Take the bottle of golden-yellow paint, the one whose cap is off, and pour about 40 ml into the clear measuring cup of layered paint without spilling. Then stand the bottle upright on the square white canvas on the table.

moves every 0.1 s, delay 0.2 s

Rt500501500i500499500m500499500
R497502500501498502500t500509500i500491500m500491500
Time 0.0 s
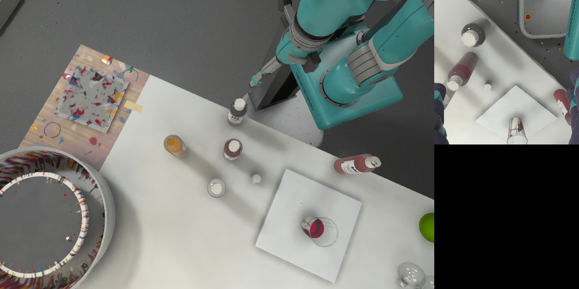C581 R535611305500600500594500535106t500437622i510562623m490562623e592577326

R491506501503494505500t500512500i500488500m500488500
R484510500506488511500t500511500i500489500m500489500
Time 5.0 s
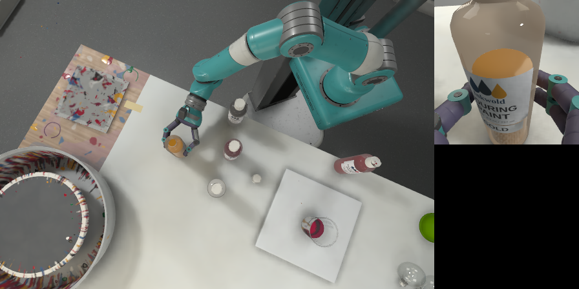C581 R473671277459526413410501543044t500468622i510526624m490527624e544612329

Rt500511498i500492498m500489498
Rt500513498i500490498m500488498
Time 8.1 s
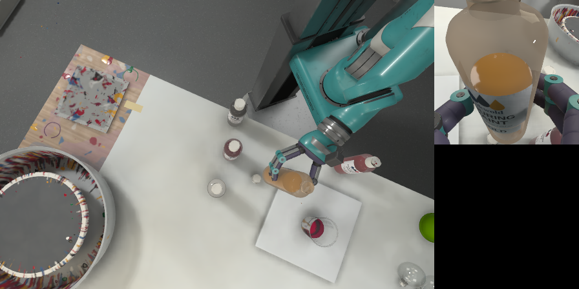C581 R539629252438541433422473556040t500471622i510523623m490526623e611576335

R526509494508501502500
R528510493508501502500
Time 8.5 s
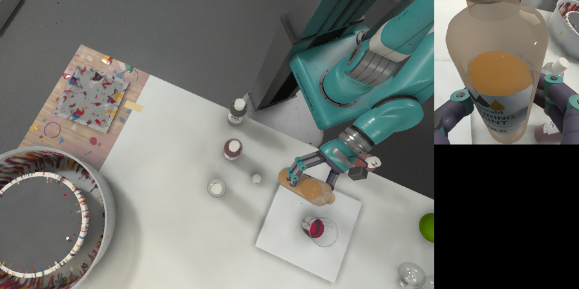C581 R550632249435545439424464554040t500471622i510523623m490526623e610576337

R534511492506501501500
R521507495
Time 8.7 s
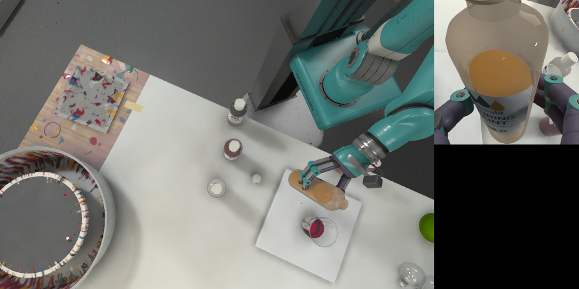C581 R558635247434548443425459553040t500471622i510523623m490526623e609576336

R509503498
hold
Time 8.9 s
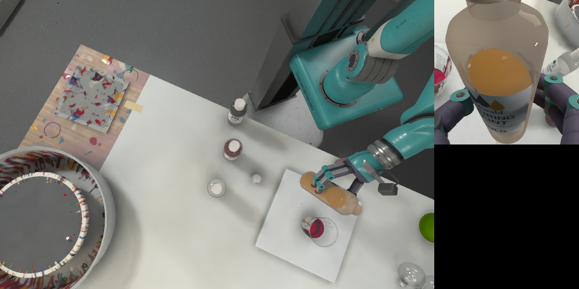C581 R565638245433549445426457551040t500471622i510523623m490526623e608575333

hold
R500499500
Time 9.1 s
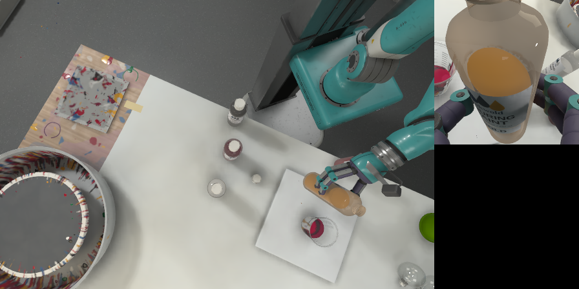C581 R566638245433549445426457551040t500471622i510523623m490526623e608575332

hold
hold
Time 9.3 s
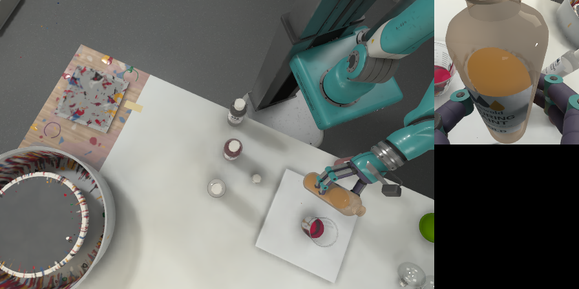C581 R566638245433549445426457551040t500471622i510523623m490526623e608575333

hold
hold
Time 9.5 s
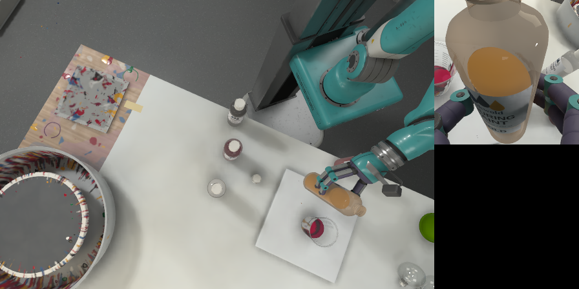C581 R566638245433549445426457551040t500471622i510523623m490526623e608575333

hold
hold
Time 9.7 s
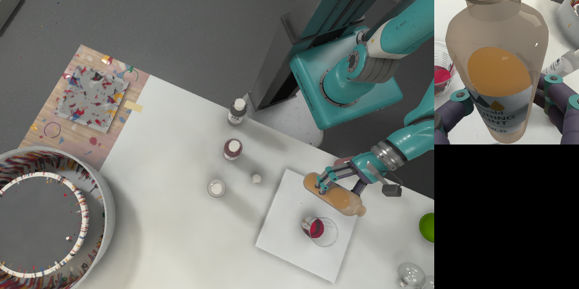C581 R566638245433549445426457551040t500471622i510523623m490526623e608575333

hold
hold
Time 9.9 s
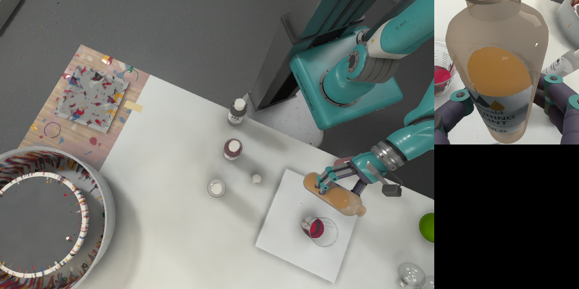C581 R566638245433550445426457551040t500471622i510523623m490526623e608575333

R500501500
R498504498503498501500
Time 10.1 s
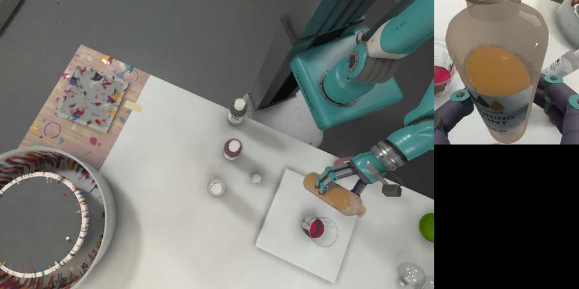C581 R566638245433550445426457551040t500471622i510523623m490526623e608575333

R496508497506495503500
R493513495509492504500
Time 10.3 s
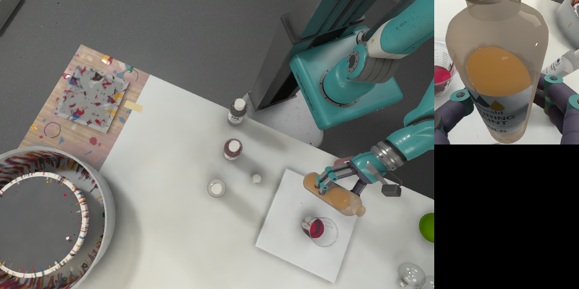C581 R566638245433550445426457551040t500471622i510523623m490526623e608575332

R492517494512491505500
R491518493513490506500
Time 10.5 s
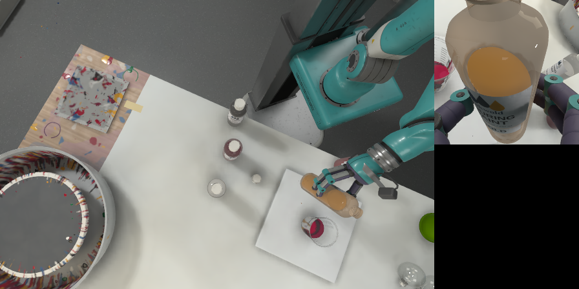C581 R564641244435552444424451543040t500471622i510523623m490526623e608575330

R491518492513489506500
R492518493513489505500
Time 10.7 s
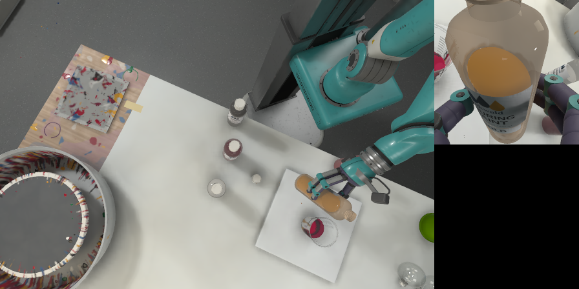C581 R562644243436554445424445535040t500471622i510523623m490526623e607575328

R492518493513489506500
R494515493513491507500
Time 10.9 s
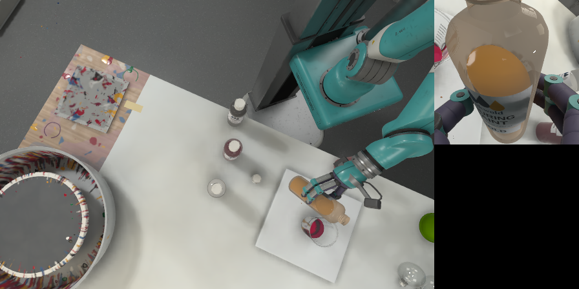C581 R560650240439557445424438520040t500471622i510523623m490526623e606576322

R497510494513494507500
R500505495514497508500
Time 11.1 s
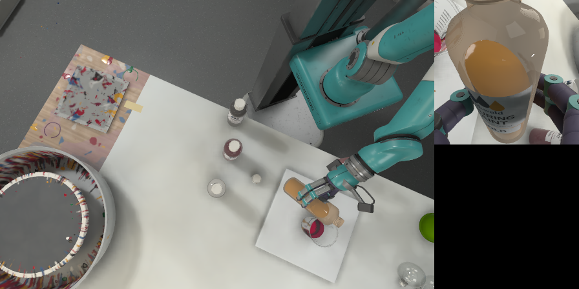C581 R559653239440559446426433508040t500471622i510523623m490526623e605577318

R502501495514499510500
R502499497514500510500
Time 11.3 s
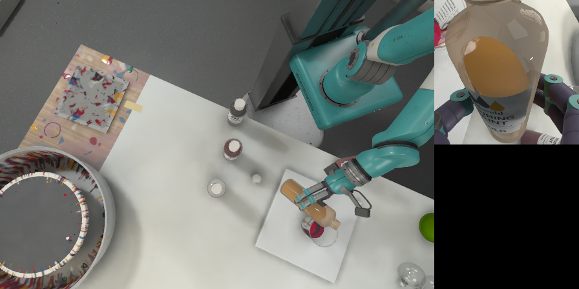C581 R558654238438561451430428499040t500470622i510523623m490526623e604577315

R502497499515500510500
R501495500515500510500
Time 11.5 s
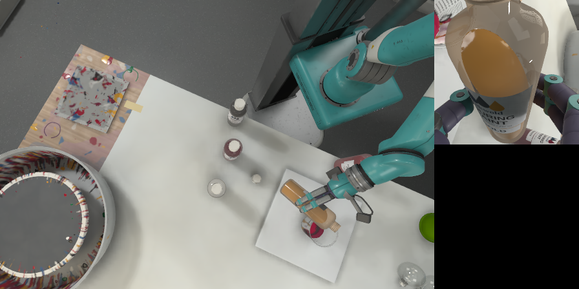C581 R559654237433561457436423491040t500470622i510523623m490526623e605578312

R501495500514500510500
R501495500514500510500
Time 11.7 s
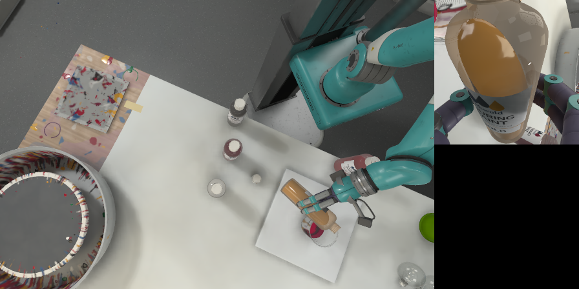C581 R559653237428560464442420482040t500470622i510523623m490526623e605579309

R500495499513500509500
R500495499510500507500
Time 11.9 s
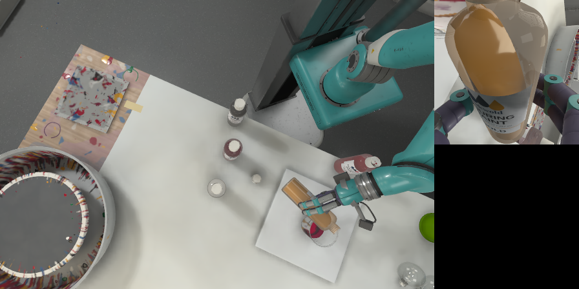C581 R559653237425559469447419476040t500470622i510523623m490526623e606579308

R501496499506500505500
R501498500503500503500
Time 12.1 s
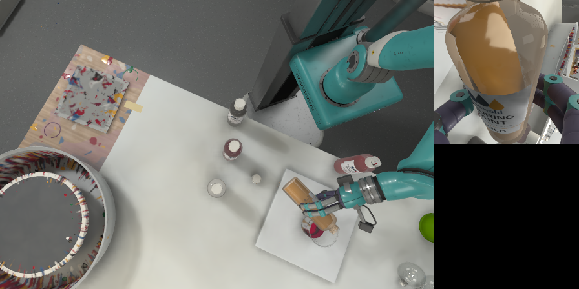C581 R559651237421556475453418467040t500470622i510523623m490526623e606581304

hold
hold
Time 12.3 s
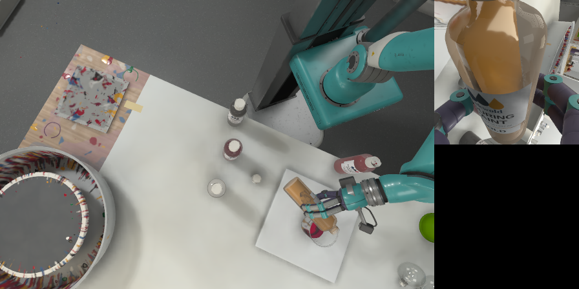C581 R559651237420555476455418465040t500470622i510523623m490526623e607581304

hold
hold
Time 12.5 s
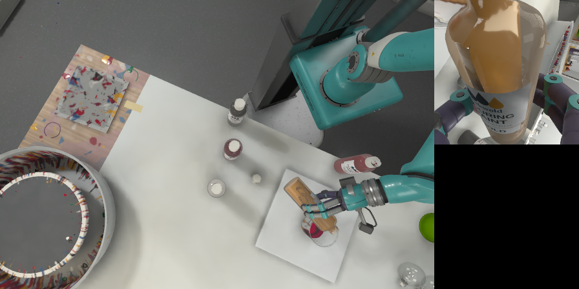C581 R559651237419554477455418465040t500470622i510523623m490526623e607581303

hold
hold
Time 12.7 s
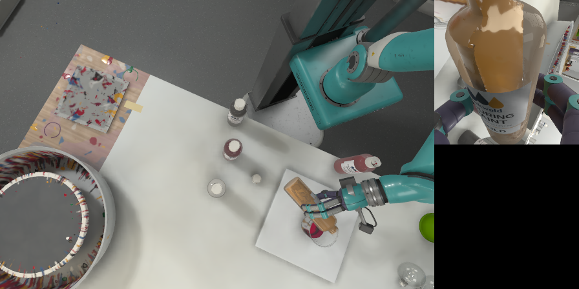C581 R559651237420554476455418465040t500470622i510523623m490526623e607581303

hold
hold
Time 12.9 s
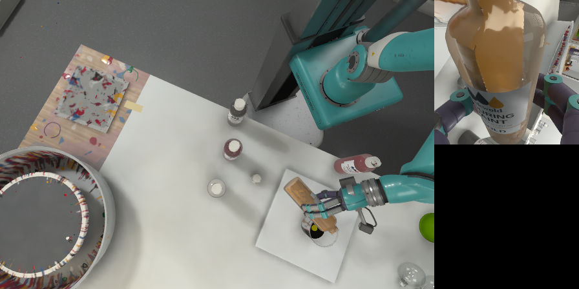C581 R559651237420554476455418465040t500470622i510523623m490526623e607581303

hold
hold
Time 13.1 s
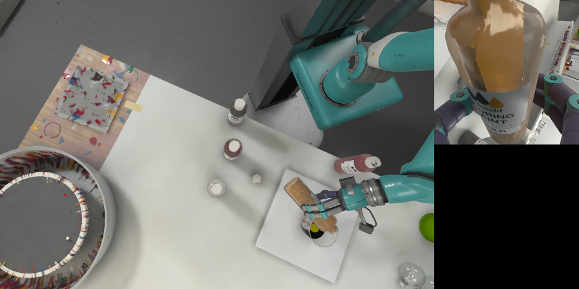C581 R559651237420554476455418465040t500470622i510523623m490526623e607581303

hold
hold
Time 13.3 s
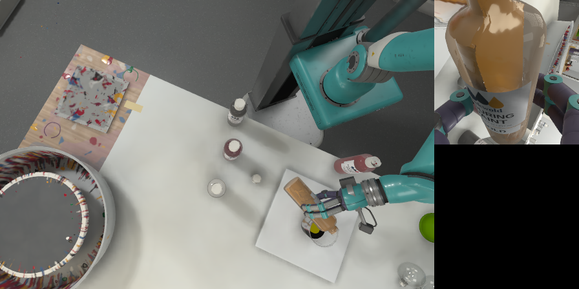C581 R559651237420554476455418465040t500470622i510523623m490526623e607581303

hold
hold
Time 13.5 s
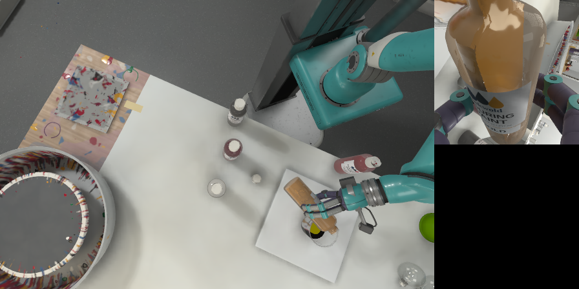C581 R559651237420554476455418465040t500470622i510523623m490526623e607581303

hold
hold
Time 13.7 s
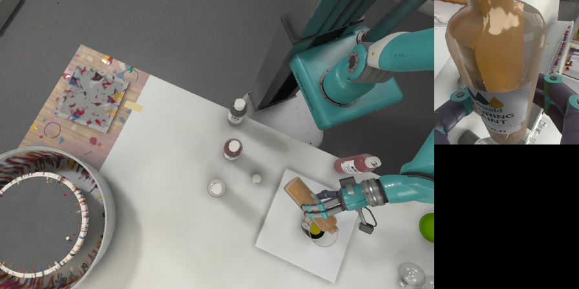C581 R559651237420554476455418465040t500470622i510523623m490526623e607581303

hold
hold
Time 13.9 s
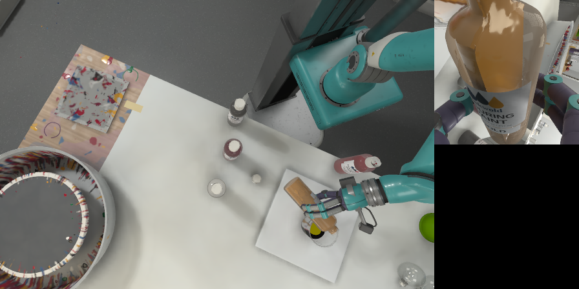C581 R559651237420554476455418465040t500470622i510523623m490526623e607581303

hold
hold
